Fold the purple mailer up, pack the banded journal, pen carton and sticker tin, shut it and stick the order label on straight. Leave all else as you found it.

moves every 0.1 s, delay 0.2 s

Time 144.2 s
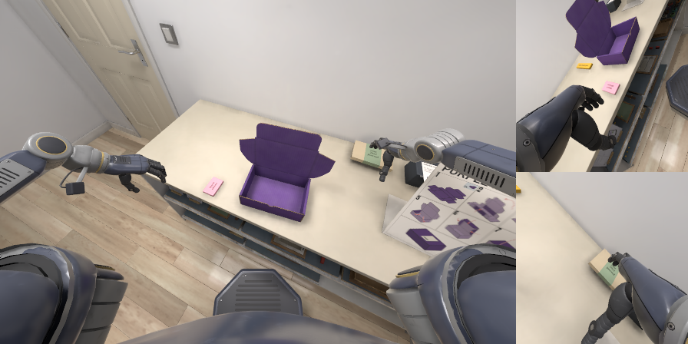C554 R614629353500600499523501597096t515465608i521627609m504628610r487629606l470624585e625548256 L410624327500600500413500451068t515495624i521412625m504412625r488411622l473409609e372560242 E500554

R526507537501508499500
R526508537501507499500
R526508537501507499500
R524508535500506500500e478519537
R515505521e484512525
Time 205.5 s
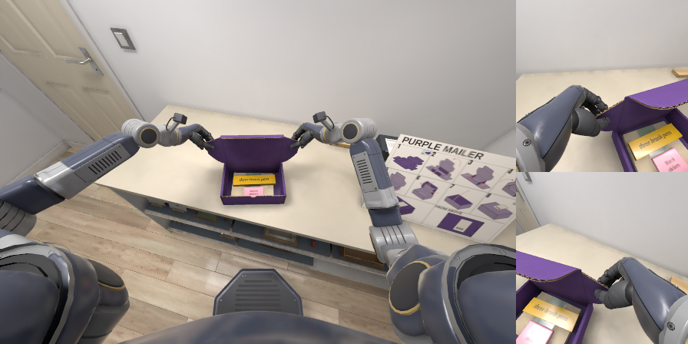C554 R534619365443582500500500600000t516540624i523553626m505552624r487550622l472551610e586618275 L457619365557582501502500400000t517460624i526448625m505448625r488449622l473449610e381574274 E500554

R495499492500518501500e491508492 L505499492500481500500
R494499492500518501500 L505499492500481500500
R494499491500518500500i493486493m500494497r502492496 L507499492501482499500
R493500491500518500500 L508499492500481499500e511520511
R492500492500518501500t504530485i492485492 L508499493500481499500e514516516
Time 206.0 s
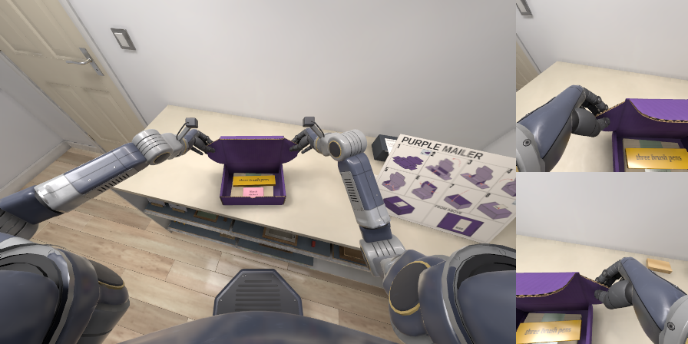C554 R534619363447582520535500594000t515540624i527551625m505552624r487552623l472551610e581624270 L458619361553583520536500407000t517460624i526448625m505448625r488449622l473450610e381579273 E500554

R491499492500518501500 L508499493501482499500i493516492e517515518
R491499493500518500500 L509499493500482500500e517513521
R490500493500518500500i492483491 L510499493500481500500e520511525
R490500494500518501500 L511499494500482500500i492517491e524510527
R490500494500518501500 L511499495500482499500e525509526
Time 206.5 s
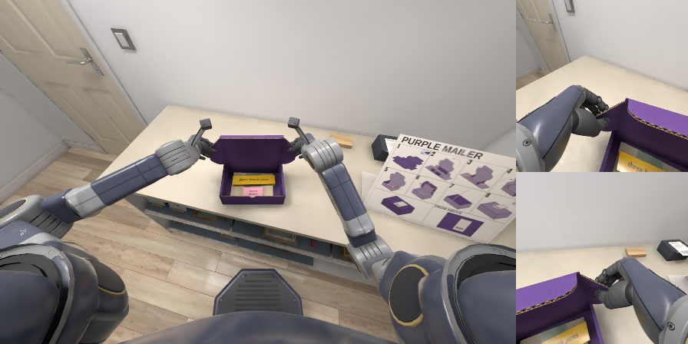C554 R532619360457582537566500576000t516540624i527551625m505552624r488552622l472551610e574626271 L460619359543582538566500425000t517460624i527448625m505448625r488449622l473450610e388587280 E500554

R491500494500517500500t503523490i497485493m500495498r500495497 L510500495500483499500t501477490i493516492m500505498r500504498
R493500494500511500500t501508497i500495498m500498499r500499499 L508499494500488500500t501492497i500505498m500502499r500501499
R495499493500504500500t500499500i501500500m500501500r500502500l500501500 L506499493t501501500i504500500m500499500r500499500l500499500
R495499493500494500500t500498500i499502500m500502500r500503501l500503500 L505499493500505500500t501503500i504499500m500498500r500497500l500497500
R495500494500486500500t500499500i500499500m500500499r500501500l500501500 L505499493500514500500t500501500i502501499m500500499r500499500l500499500
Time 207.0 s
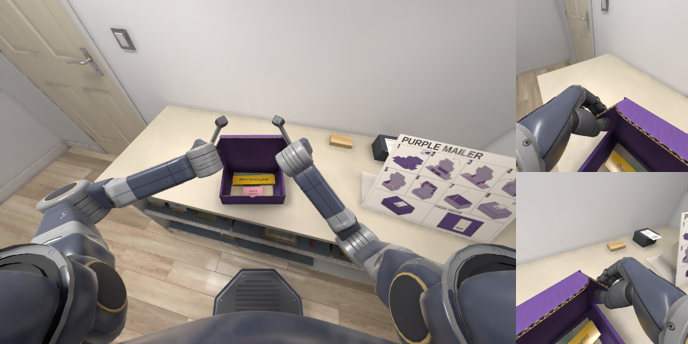C554 R528619357470582549585500552000t516540624i525553626m505553624r488551621l472551610e568625277 L463619357529582549586500449000t516460624i523447625m505448625r488450621l473450610e400592292 E500554

R495500495500482500500t500499500i500499499m500501500r500502500l500502500 L505499495500518500500t500501500i501501499m500499500r500498500l500498500e481493484
R495499495500481500500t500496500i500500499m500504500r501504500l500504500 L505499496500519500500t499504500i499499499m500495500r500492500l500491500e480491483
R495500496500480500500t499487500i499510499m500512501r501510500l500514500 L505499496500520500500t498513500i498490499m500488500r500487500l500485500e481492481
R495500496500480500500t499494500i497502498m500504501r500506500l500507500 L505499496500520500500t497506500i495498499m500494500r500493500l500492500e482492480
R496500496500480500500t499488500i496508497m500510501r500508499l499513500 L504499496500520500500t497512499i494493498m500489500r500491500l500492500e483490480
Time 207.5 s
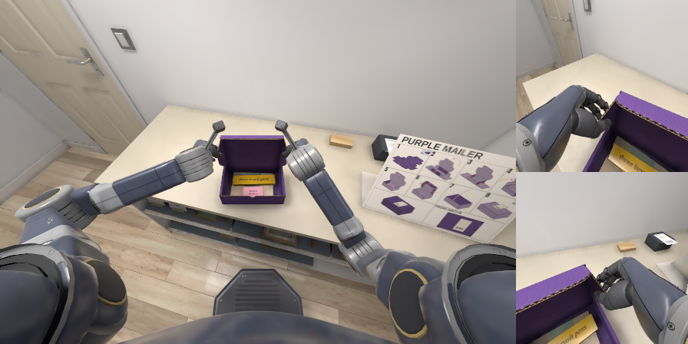C554 R527618355460582542572500569006t516537624i526560627m505555624r488555622l473554610e571627271 L465619354539582542573500432006t518464624i528441626m505445625r488446621l473446610e393589286 E500554

R497499496500480500500t500497500i496501497m500504500r499506500l500507500 L503499496500520500500t499502500i495498499m499495501l500494500e483488481
R498500496500480500500t500490500i497509497m500512500r500509500l500512500 L502500496500519500500t500508500i494490498m499488500r500490500l500488500e484486483
R499500497500481500500t500497500i497502498m500505500r499507500l501506499 L501500497500519500500t500502500i495496499m500495500r500494500l500493500
R499500498500481500500t500491500i498508499m500510500r500511500l500510499 L501500498500518500500t500508500i496491499m500491500r500490500l500490499
R499500498500483500500t500496500i499504500m500505500r500507500l500505500e512495502 L500500498500516500500t500504500i499496500m500496500r500495500l500495499
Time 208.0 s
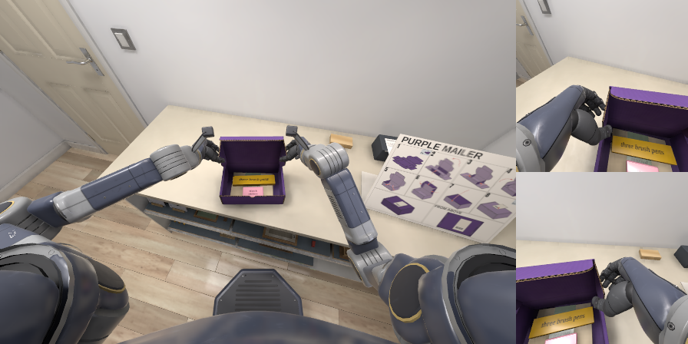C554 R525619353449582525543500590031t515525624i520573624m504568625r488567622l472570610e575628266 L466619352551582525544500410031t515476624i520427625m504432625r488432621l473430610e384583276 E500554

R498500498500489500500t500494500i501504501m500505500r500507500l500506500 L500500498500511500500t500506500i498495500m500495500r500494500l500495500
R498500498500494501500t500497500 L501500499500505499500t500503500i499499500
Ri502500502 Lr500498500
Ri503497502m500501500 Li502502501
Ri503496502 Li502503501
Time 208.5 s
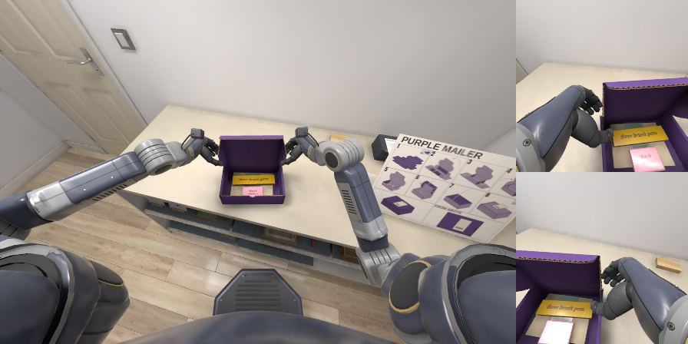C554 R525618352444582513521500598048t515516624i517583623m504577625r488578621l473580609e579626266 L466619351556582513522500402049t515483624i515417624m503422625r488422621l473420609e380576272 E500554

Ri503495501 Li503504501
Ri502495500 Li503505501
Ri502495500 Li503506501
Ri502495500 Li503506501
Ri503495500 Li503505500
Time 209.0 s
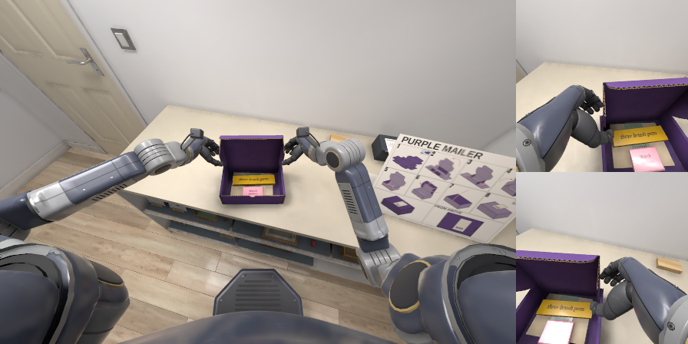C554 R526618352444582513521499598049t515516624i519581625m504578625r488579621l473580609e579626266 L466619351556582513522500402049t515484624i517419625m504422625r488422621l473420610e380576271 E500554

Ri503495500 Li504505500
Li504504500
Ri503496500 Li504503500
Li504502500
hold
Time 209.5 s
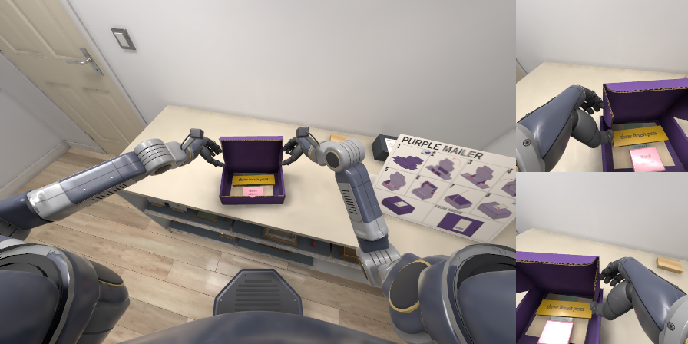C554 R526619352444582512521500598047t515516624i521578625m504578625r488579621l473580609e579626265 L466619351556582513522500402047t515484624i520423626m504422625r488422621l473420610e380576271 E500554

hold
Ri501497500 Li501500500
hold
Ri501498500 Li501499500
R504497498t500492500i501507500m500508500r500508500l500508500 L495496498t500508500i501490500m500492500r500492500l500492500
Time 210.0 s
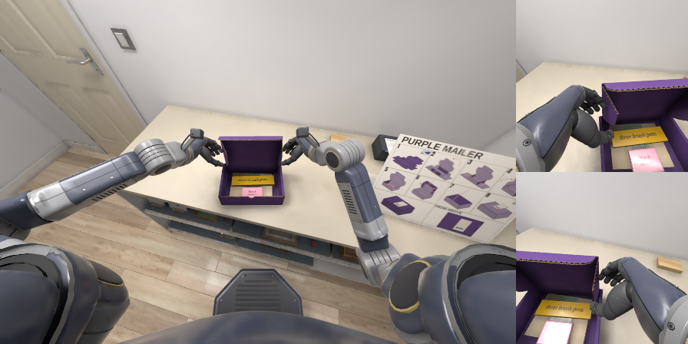C554 R525619352444582512521500598047t515516624i522577626m504578625r488579621l473580609e579626266 L466619351556582513522500402046t515484624i523425625m504422625r488422621l473420610e380576271 E500554

R516493499500498500500t500483500i501518500m500517500r500516500l500513499 L483492498500501500500t500516500i502479499m500484500r500484500l500487498
R523490499501496499500t500480501i501529498m500524500r500521500l500517496 L476490499501503501500t501520501i502468498m500478501r500479500l500483495e490477484
R522490498502493498500t500480499i500527496m500522499r500522499l500515494 L479490498502507502500t500522498i499472496m500478499r500478499l500487495
R517491498504489497500t500486498i498514497l499512494 L485491497503511504500i497488498m500485499l499488495
R512491498505485496500i498502499 L490491497505514504500i497500500l499492496
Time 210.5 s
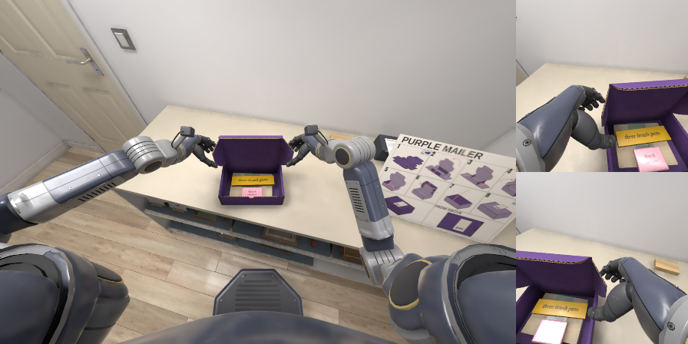C554 R531616352444582511518499598078t515501625i523594626m504594626r488593622l473593608e582625265 L460616351556582512520501402078t515499625i525404626m504407626r488407622l473408608e377571267 E500554

R509491498505484496500r500502500 L492491497505516504500t500503499i498503501
R508491497505484496500 L492491497505516505500
R507491496506484496500 L493490497506516505500
R507491497506484496500e514489506 L494490497506517504500e499514494
R506491498506484496500 L495491497506517504500e499519495
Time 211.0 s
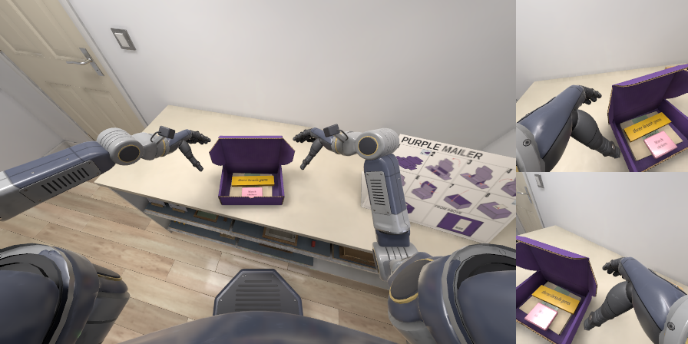C554 R538612351448585504491490599096t515487623i521607623m504607625r487608621l472603603e588622267 L454612350552585504493509401096t515513623i521393624m504393625r488392621l472395602e375559262 E500554

R505491499506485497500 L496491498507516503500e501522498
R503492499507485497500 L498492499507516503500
R502492500508485498500 L499493500508515503500
R500493500509486498500 L501493500509515502500
R498493501509486499500 L502493501509514502500
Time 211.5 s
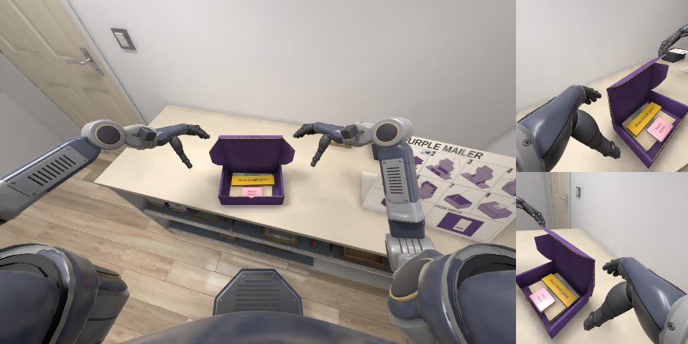C554 R541607350454589500461480590096t515487623i521607623m504607625r487608621l472603603e594616270 L451607349547589500463520409096t515513623i521393624m504392625r488392621l472395602e375568260 E500554

R497493502509486499500 L504493502510514502500
R496494503510486500500 L505494503510514501500
R494495504511487501500 L507495504511513500500e507514511
R492495504512487501500 L508495505512512499500e507513510
R491495504512487501500 L509495505512513499500
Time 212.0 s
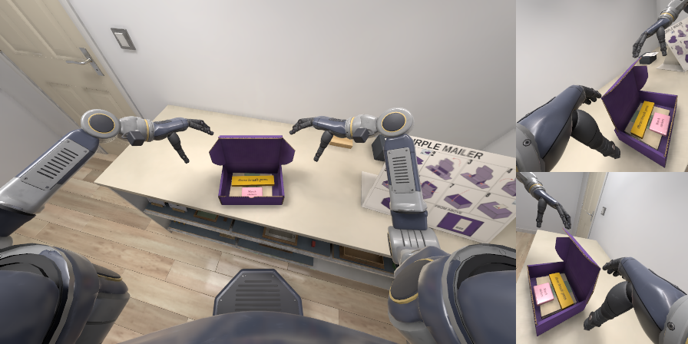C554 R539603352456590503438467572096t515487623i521607623m504607625r487608621l472603603e595614274 L452603351544590504439533428096t515513623i521393624m504392625r488392621l472395602e378579263 E500554

R491495505512488502500 L509495505512513499500
R491495506512488502500 L510495506512512498500
R491495506512488502500 L510495506512512498500
R490495506512487502500 L510495506512513499500
R490495505512487502500 L510495506512513499500
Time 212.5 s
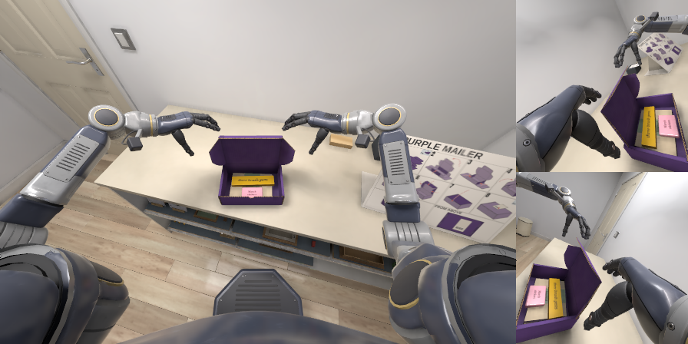C554 R534601355452587512425452545096t515487623i521607623m504607625r487608621l472603603e592613278 L457601354548587513426548453096t515513623i521393624m504392625r488392621l472395602e382587269 E500554

R491496505512488502500 L510495506512512498500
R491496505512488502500 L510495506512512498500e511503517
R493496504510490502500 L508496504510510499500
hold
R499499499
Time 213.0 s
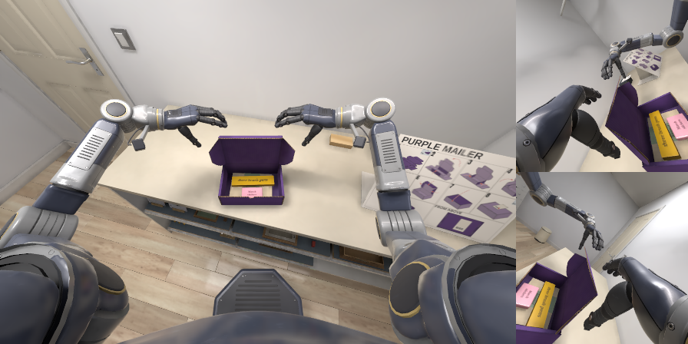C554 R529599359445581519419443514096t515487623i521607623m504607625r487608621l472603603e589610284 L463598358555581520420558485096t515513623i521393624m504392625r488392621l472395602e389591277 E500554

R500499498500500500500
hold
R496504499 L503505500
R489513500 L508513502500501500500
R485519500e495506497 L511518503i500501500m500501500r500500501
